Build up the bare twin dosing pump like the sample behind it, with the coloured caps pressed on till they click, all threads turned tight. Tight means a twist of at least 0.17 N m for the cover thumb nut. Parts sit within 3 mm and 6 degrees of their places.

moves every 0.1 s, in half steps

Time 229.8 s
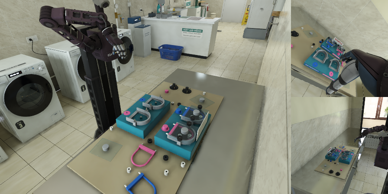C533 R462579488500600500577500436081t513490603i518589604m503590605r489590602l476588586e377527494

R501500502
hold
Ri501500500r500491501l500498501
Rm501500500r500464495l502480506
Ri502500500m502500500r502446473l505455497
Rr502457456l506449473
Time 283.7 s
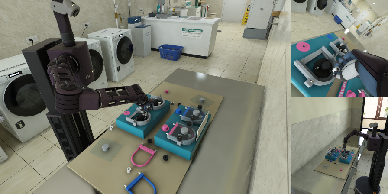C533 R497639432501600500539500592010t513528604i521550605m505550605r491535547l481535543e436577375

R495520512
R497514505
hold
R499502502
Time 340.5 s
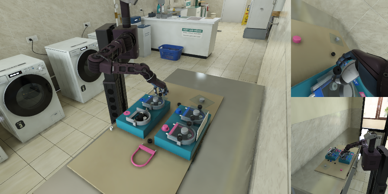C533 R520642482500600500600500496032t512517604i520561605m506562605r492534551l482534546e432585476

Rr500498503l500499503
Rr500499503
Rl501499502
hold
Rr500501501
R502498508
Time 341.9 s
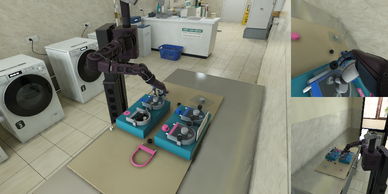C533 R520642477500600500600500496031t512518604i520562606m505561605r492534556l482532550e432583476

R532500549500500500500e530508488
R501500566e502508499
R470498552e468506513
R461498510t507506500
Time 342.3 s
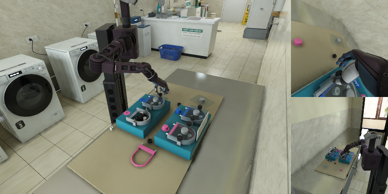C533 R521642486500600500600500496032t511516604i520560605m505561605r492534556l482532550e433584475

R473500453t502502500
R500502432
R531502452t499500500
R541502499i499497500
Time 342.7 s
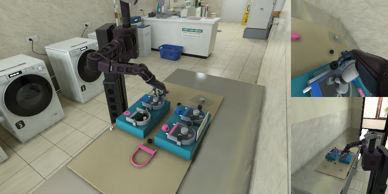C533 R519642478500600500600500496031t513518604i520562605m505561605r492534556l482532550e432583476

R530498550
R501498566e502508499
R471498553t505503500
R461498510t506506500
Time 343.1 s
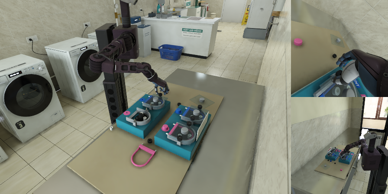C533 R522642485500600500600500496033t510515604i520561605m505561605r492534556l482532550e433584475

R470500452t502502500
R500500432
R531502454
R544502501
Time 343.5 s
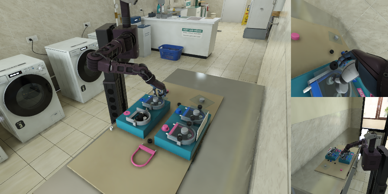C533 R519642478500600500600500496032t513518604i520563605m505561605r492534556l482532550e432582476

R532500549e532506487
R501498566e502510499
R470498552
R459498509t506507500
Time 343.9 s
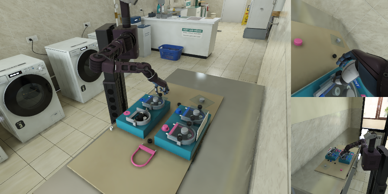C533 R522642485500600500600500496033t511515605i520561605m505561605r492534556l482532550e433584475

R470500452t501502500
R500502432
R531502454
R542502503
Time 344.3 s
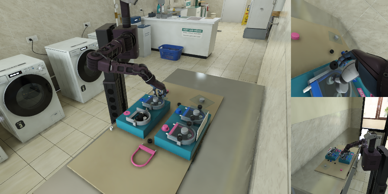C533 R520642477500600500600500496030t513518605i520562605m505561605r492534556l482532550e432582476

R532500549
R503498565e506506498
R470496552e468508513
R461498509t506506500e451504519
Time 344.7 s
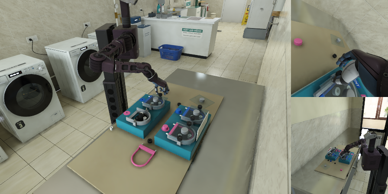C533 R521642486500600500600500496032t512516605i520561605m505561605r492534556l482532550e434583475

R471500454t502502500e465498516
R500502432t500501500
R531502454t499500500
R542502501
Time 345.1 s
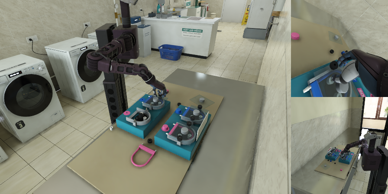C533 R520642477500600500600500496031t513518605i520561605m505561605r492534556l482532550e432582476

R532500549
R501498566
R471496553t505503500
R461498509t507507500
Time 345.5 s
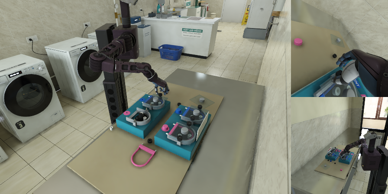C533 R521642486500600500600500496032t511516605i520561605m505561605r492534556l482532550e434582475

R472500452t502502500e465498516
R500502432
R531502454
R542502501
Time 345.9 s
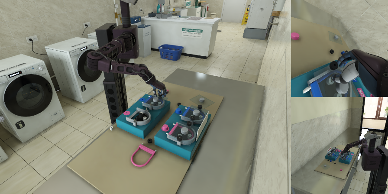C533 R520642477500600500600500496030t513518605i520561605m505561605r492534556l482532550e432582475

R530500550
R505498559
R486498531
R481498499t507507500
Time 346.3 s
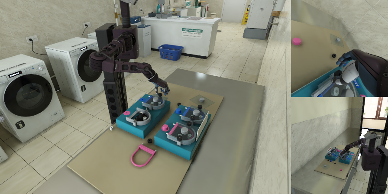C533 R522642484500600500600500496033t511515605i520561605m505561605r492534556l482532550e435581474

R487500489t502503500
hold
Rt499500500
R501500502
